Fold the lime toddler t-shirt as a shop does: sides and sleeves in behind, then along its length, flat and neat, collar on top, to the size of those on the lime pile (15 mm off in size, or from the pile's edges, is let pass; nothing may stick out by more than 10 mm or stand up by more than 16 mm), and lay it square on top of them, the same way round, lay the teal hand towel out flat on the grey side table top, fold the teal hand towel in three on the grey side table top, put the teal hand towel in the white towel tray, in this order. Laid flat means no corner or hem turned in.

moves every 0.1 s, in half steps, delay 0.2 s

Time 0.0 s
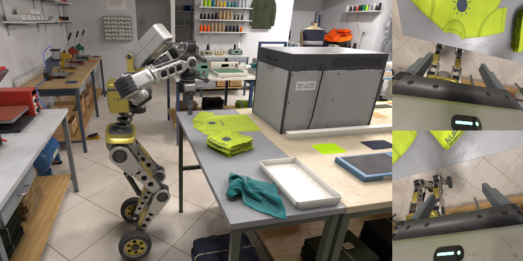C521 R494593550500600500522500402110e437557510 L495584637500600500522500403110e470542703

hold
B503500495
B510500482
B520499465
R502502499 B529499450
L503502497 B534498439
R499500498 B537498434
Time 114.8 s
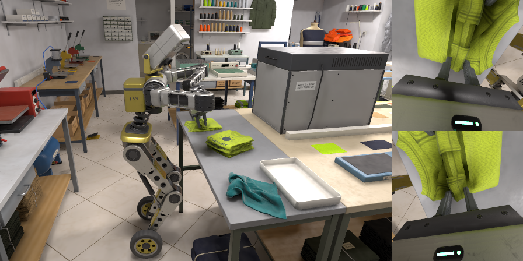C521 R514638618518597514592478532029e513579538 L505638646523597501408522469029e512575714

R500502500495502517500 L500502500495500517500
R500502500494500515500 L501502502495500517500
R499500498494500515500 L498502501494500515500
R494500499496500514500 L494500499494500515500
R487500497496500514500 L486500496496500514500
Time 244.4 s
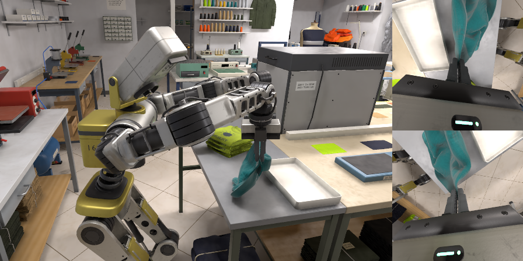C521 R553594440511599503598490484004e499545385 L561594482509599494402509515004e520564542

R475438507500494497500 L465438511499494496500e473446524
R475440507501494494500 L463442512499494496500e475452523
R474448509501492494500 L462448513497494497500e475460523
R472454507501492494500 L460454514497494497500e472460526
R472466507502494496500 L459466513499496496500e475468526
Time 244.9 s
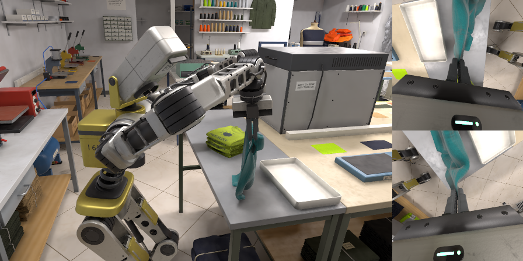C521 R547579442514599505598486489004e495540385 L552579484513599493401513511004e515553547

R468472508500494497500 L460472512499496496500e480480526
R468482508500496500500 L459480510498496501500e485488523
R465486508501498504500 L458486511499496506500e482482520
R461490509501498507500 L456490513499498506500e477478519
R459490510501496507500 L453490512501498507500e480482519
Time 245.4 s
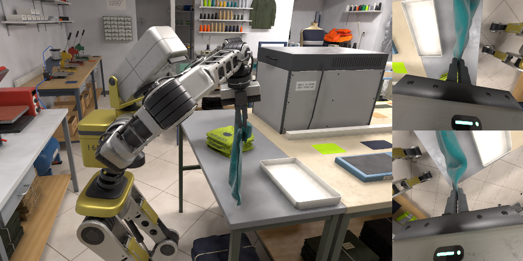C521 R538571445516598506599484494004e490536384 L541571488515599492401515507004e509545554

R456490510501496507500 L452490514501496507500e485490517
R454492509501498507500 L452490511501498507500e487492516
R451494509501498507500 L449494510501498507500
R449492510501498507500 L448492512501498507500
R448494512501498507500 L445494511501498507500
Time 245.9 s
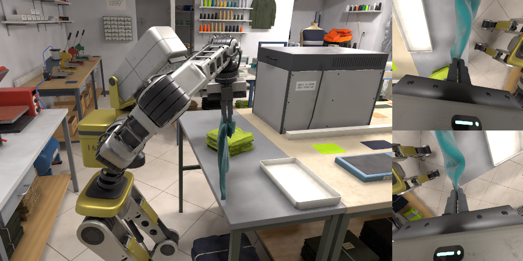C521 R525568447509599507600491496004e486534383 L526568491508599493400509504004e504541560

R445496511499498508500 L443494513501498507500
R442496511499498508500e483488498 L440496512501498507500
R442496511501496507500e480488498 L440496512499498508500
R446496510501498507500 L445498511501496507500
R454498509499498506500 L452498508499498506500
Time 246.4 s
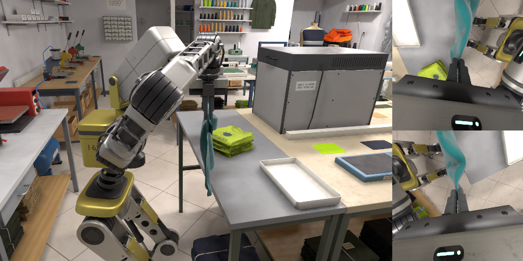C521 R510567450503600507600497498004e482532382 L511567495502600493400503503004e500540565

R467500507 L467498507e488492510
R480500504500498503500 L480500504501500504500e489494506
R491500502 L491500502e496498501
R500500500501500502500
hold
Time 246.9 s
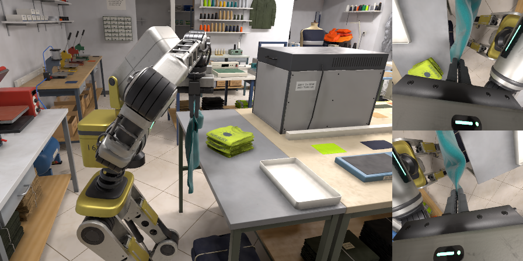C521 R502567452500600507600500499004e481531382 L503566496499600493400499502004e497538567

R500500500
hold
hold
hold
hold
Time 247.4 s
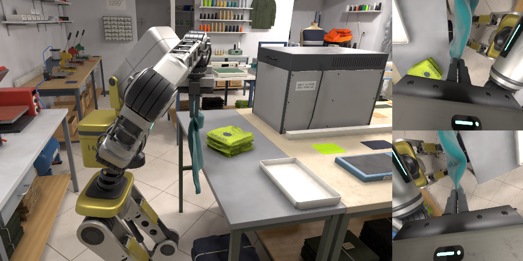C521 R502567452500600507600500498004e481531382 L503566496499600493400499502004e497538567

hold
hold
hold
hold
hold
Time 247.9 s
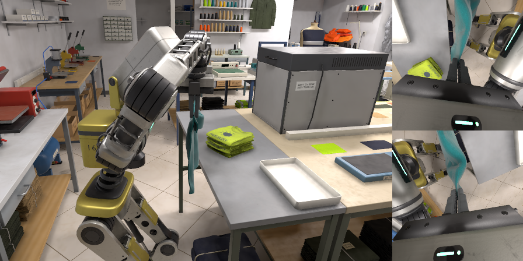C521 R502567452500600507600500498004e481531382 L503566496499600493400499502004e497538567

hold
hold
hold
hold
hold
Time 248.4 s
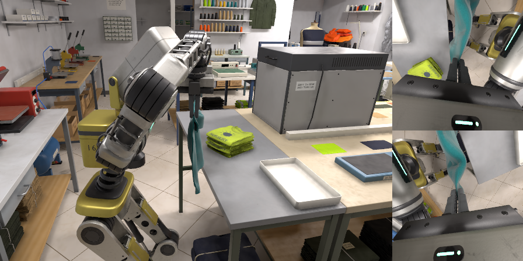C521 R502567452500600507600500498004e481531382 L503566496499600493400499502004e497538567

hold
hold
hold
hold
hold
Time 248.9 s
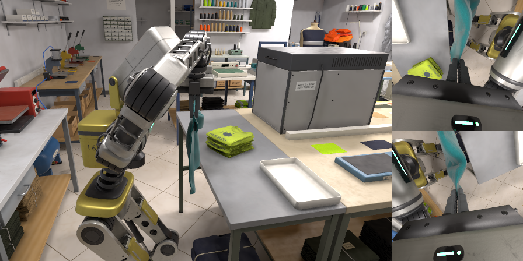C521 R502567452500600507600500498004e481531382 L503566496499600493400499502004e497538567

hold
hold
hold
hold
hold
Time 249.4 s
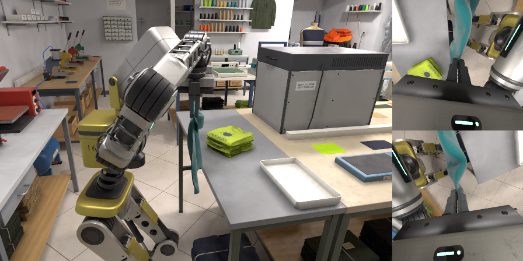C521 R502567452500600507600500498004e481531382 L503566496499600493400499502004e497538567

hold
hold
B500500501
B500500505
B500500510
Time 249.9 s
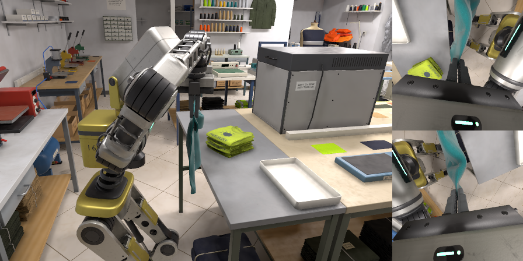C521 R502567452500600507600500499004e481531382 L503566496499600493400499502004e497538567

B500500517
B500500523
L500500500500498500500 B500500529
B500500534
B500500539
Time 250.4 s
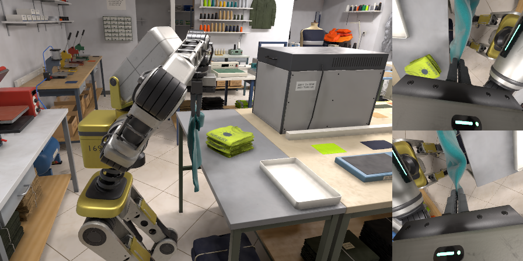C521 R503567457499600507600500506004e487531385 L501566501500600493400499494004e491538571

B500500544
L498500501 B500500550
R500500503 B500500555
B500500559
R500500500500498500500 B500500563
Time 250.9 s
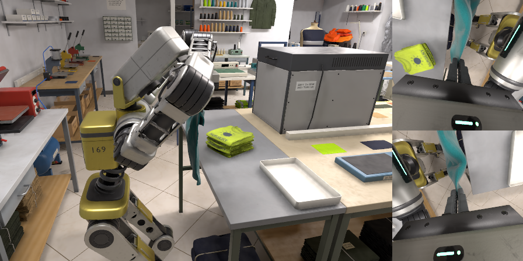C521 R506567467498600507598500521004e499531393 L497566511501600493402499479004e478538577

B500500567
R500500500 B500500570
B500500574
B500500577
B500500579
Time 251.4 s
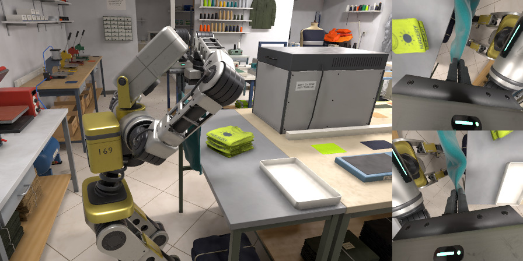C521 R506567487496600506588501548004e522531416 L485566526502600494412499452004e446538585

B500500581
B500500583
B500500584
B500500584
B500500585
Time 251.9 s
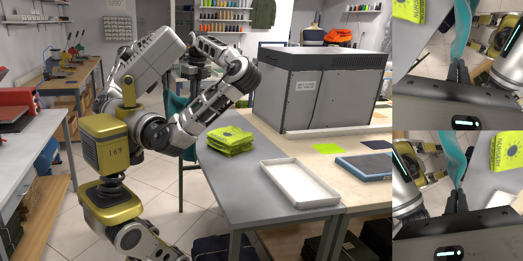C521 R499567509494600504569501572004e537531445 L468566539504600495431499428004e413538583

B500500585
B500500585
B500500584
B500500582
B500500580
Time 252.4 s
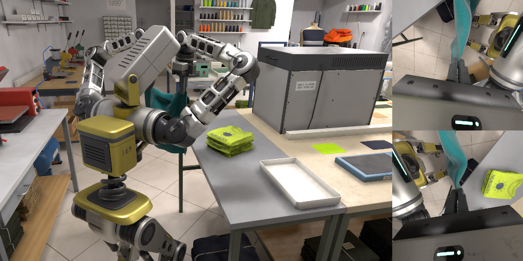C521 R488567526493600503545501589004e542531472 L448566546506600496455499411004e386538574

B500500578
B500500576
B500500573
B500500570
B500500566
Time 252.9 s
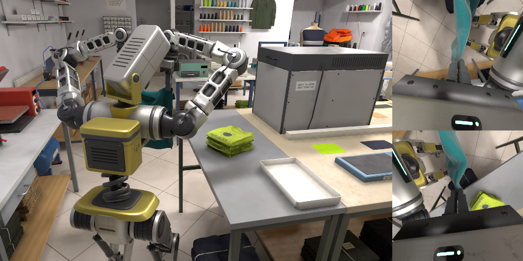C521 R471567539493600501517501599004e538531504 L428566546506600498483499401004e360538554

B500500562
B500500558
B500500554
B500500549
B500500543
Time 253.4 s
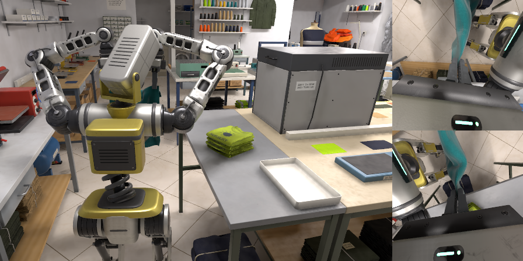C521 R456567546493600499493501600004e529531529 L412566543507600500507499400004e343538533

B500500538
B500500533
B500500527
B500500521
L501500502 B500500516
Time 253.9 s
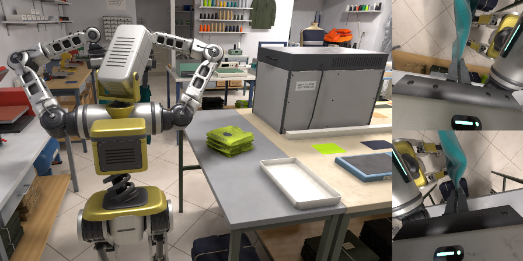C521 R445567548493600498478501598004e519531543 L402566538507600501522499402004e335538518

R503500500 B500500510
hold
R502500499500500500500 B504500500
B512500500
B521500500
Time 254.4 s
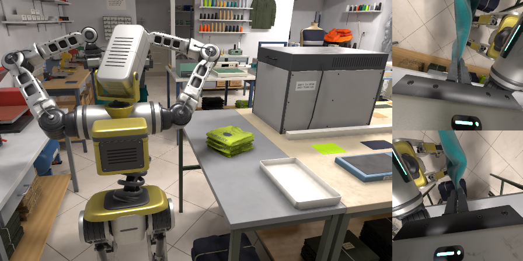C521 R443567548493600498474500597004e516531547 L400566537507600501526499403004e333538513

B530500500
B537500500
B544500500
B550500500
B556500500
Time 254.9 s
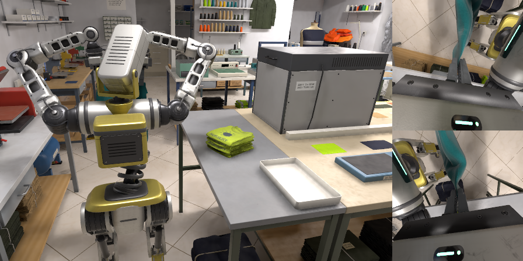C521 R439567562493600498474500597004e513531559 L396566551506600501526499403004e330538525

B561500500
B565500500
B568500500
B569500500
B570500500
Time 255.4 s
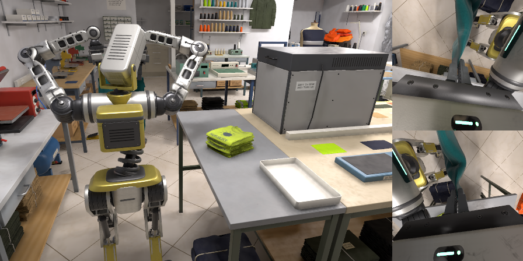C521 R431567594493600498474500597004e505531589 L388566583506600501526499403004e322538555

B570500501
B568500501
B565500500
B562500500
B558500500
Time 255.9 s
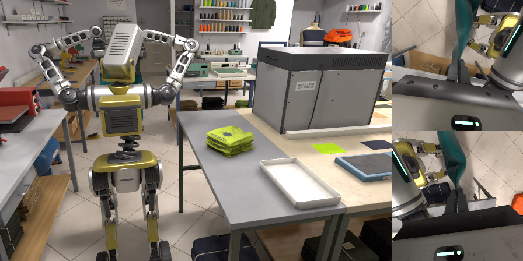C521 R420567634493600498474501597004e493531633 L377566623507600501526499403004e311538599

B553500500
B546500500
B539500500
B531500500
B524500500
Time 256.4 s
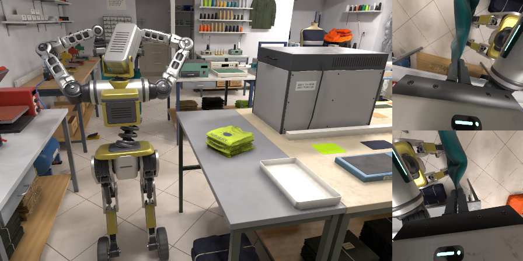C521 R413567659493600497474501597004e487531656 L370566648507600501526499403004e305538621

B516500500
hold
B501500497
B500500492
B502500485
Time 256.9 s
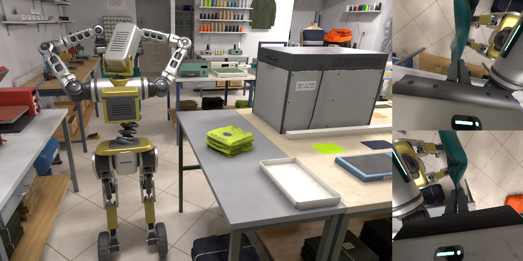C521 R411567668493600497474501597004e484531667 L368566657507600501526499403004e302538633

B504500478
L501500502 B505500472
B505500466
B506500459
B507500453
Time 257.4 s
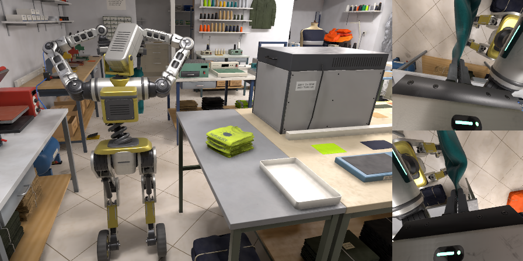C521 R416567668493600498481500598004e488531663 L372566661507600500519499402004e304538640

R501500502 B508500448
R501500502500502500500 L500500500500502500500 B508499443
L502500499 B509499438
R502500499 B509499434
B510500430
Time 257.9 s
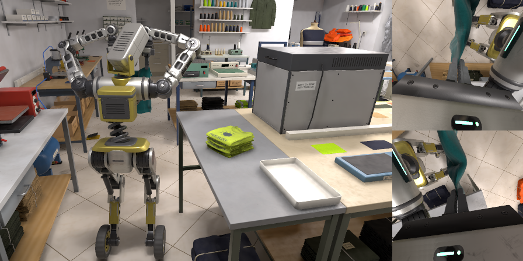C521 R431567669493600500504500600004e500531646 L386566671507600499496499400004e316538667

B510500426
B511499423
B511499421
B512499419
L500500500 B512499417
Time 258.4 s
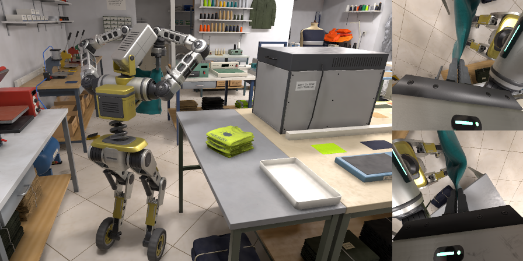C521 R447567665493600502529500596004e508531628 L405566678506600497471499404004e333538689

B512499416
B512499416
B512499416
B511499417
B511499418
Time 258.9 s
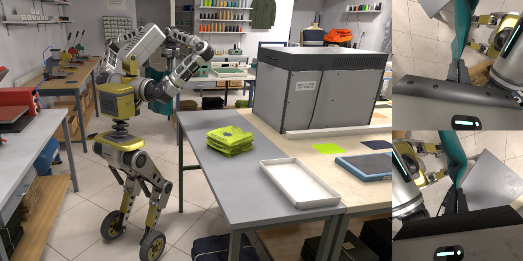C521 R465567654494600504557500582004e512531601 L429566680505600496443499418004e365538713

B511499420
B511499422
B511499425
B510500429
B509500433
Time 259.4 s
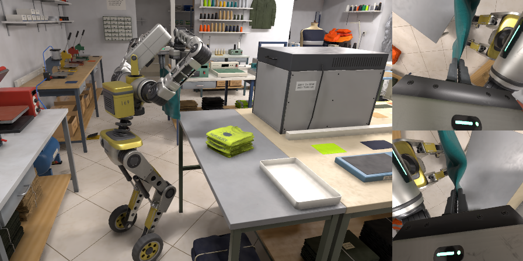C521 R480567638495600506581500558004e505531569 L454566674503600494419499441004e408538727

B509500437
B509499441
B508499446
B507500452
B506500458
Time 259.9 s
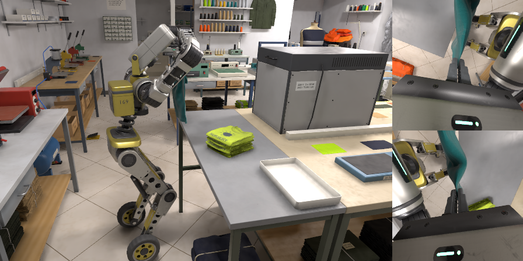C521 R486567625497600506592500540004e497531554 L469566665502600494408499460004e433538728

B505500464
B504500470
L498500501 B503500476
B502500483
R500500503 B501500490
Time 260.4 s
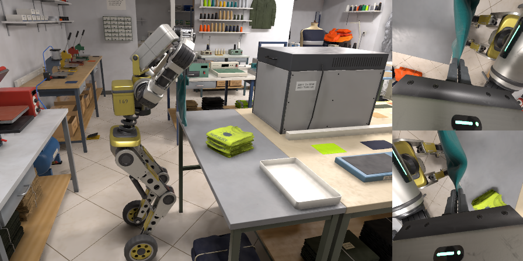C521 R489567615498600507597500525004e488531542 L478566658501600494403499474004e454538724

hold
hold
hold
hold
hold
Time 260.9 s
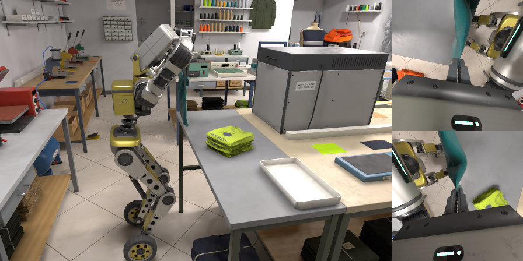C521 R489567614498600507597500524004e487531541 L478566657501600493403499476004e456538724

hold
hold
hold
hold
hold
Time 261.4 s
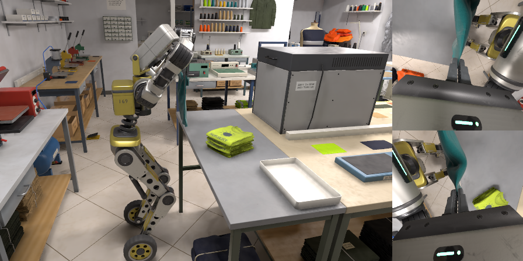C521 R489567614498600507597500524004e487531541 L479566657501600493403499476004e456538724

hold
hold
hold
hold
hold
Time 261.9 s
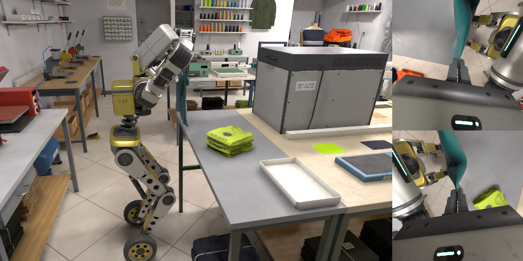C521 R489567614498600507597500524004e487531541 L479566657501600493403499476004e456538724

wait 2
R500504500 L500504500
R499510498 L500510503
R500518497500502503500 L499520506498502501500
R500524497 L499526506498502504500
R500530497500502503500 L501532507500502503500
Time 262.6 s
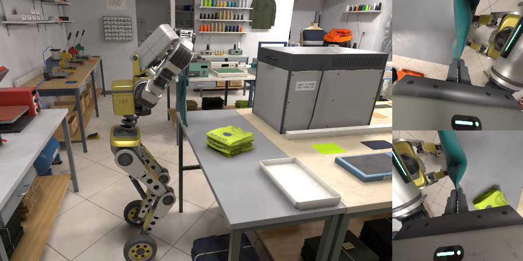C521 R489568614498600507597500524004e487531541 L478567657501600494403499476004e456539724

R500532497498502501500 L501534507
R507532502 L506532511500502500500
R515528506500502497500 L514528511500502497500
R525526508499502496500e505502503 L523526512502502496500
R530526509499500496500e506502508 L530526514502500496500
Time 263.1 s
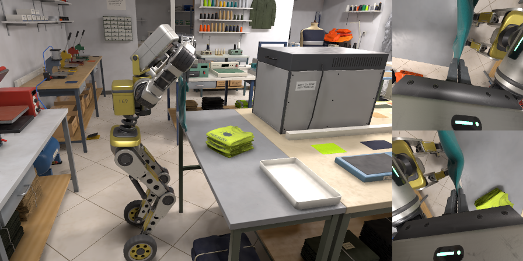C521 R489576614496600506597502522004e489534540 L479576659499600493403498477004e457544728

R536526512501500494500 L535526515502500496500
R539526512501500494500 L537526514503500495500e505510503
R539526510501500494500 L537528511502500493500e505510503
R539530510501500492500 L539530510504500492500e507512505
R539534510503502487500 L540532511504500489500
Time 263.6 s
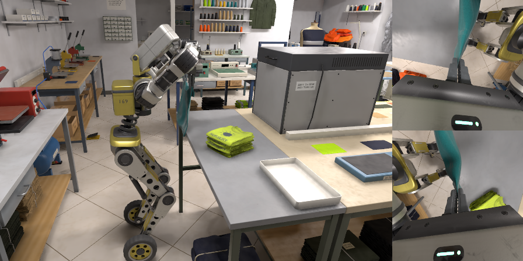C521 R498583617500600506597498522004e492536542 L487583663503600495403502478004e458548730

R540534508503502485500 L542534510504500486500
R543534509503500485500 L543536509505500483500
R544538510502500483500 L543538509505500483500
R546540512502500483500 L546538509503500485500
R547540510503500485500e509506508 L547538510505500483500
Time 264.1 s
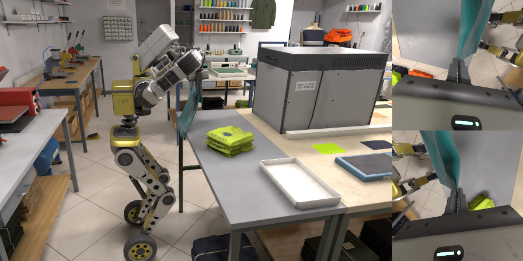C521 R510593619513599508597486522004e497539543 L500593666515599499404514478004e461553731

R549540512503500485500 L549540512505500483500
R547538510503500482500 L547540510505500483500
R547540510503500482500 L547540510505500483500e508516501
R547540510503500485500 L547540510505500483500e507512499
R547540510503500485500 L547540510504500486500
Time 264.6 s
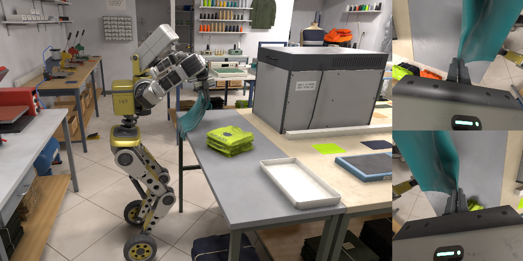C521 R522603622526596510594473521004e499541546 L511603669528596502406527479004e463557732

R549540509503502485500 L547540510504500486500
R550540511503502485500 L550542511503500485500
R550542511503500485500 L551542512503500485500
R549542512501500486500e516516520 L550542514504500486500
R550542511501500486500e516516520 L549542509504500486500
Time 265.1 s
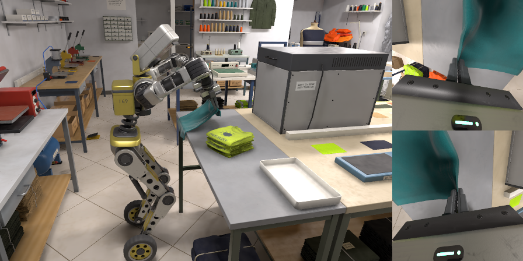C521 R536616625540591512589458520004e505547550 L526616672542591506411542480004e467564731

R549540512503500485500e518520522 L549542509503498485500
R546540509504500486500e517522517 L547540510503500485500
R543540509503500485500 L543538511504500486500
R540538508501502486500 L539538510503500487500
R538536508 L538538508502500493500
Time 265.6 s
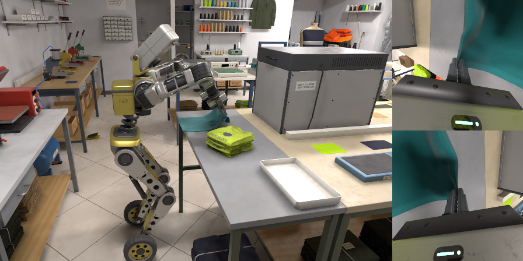C521 R548626628550585514583448519004e509551555 L538626675552585509417552481004e470569730

R535536508500500500500 L535536508502498499500
R532536508498500504500 L533534506501498504500
R529534507496500508500 L531534506499500508500
R526528507496500511500 L525530505499500511500
R522522505496502511500 L521522504497498513500
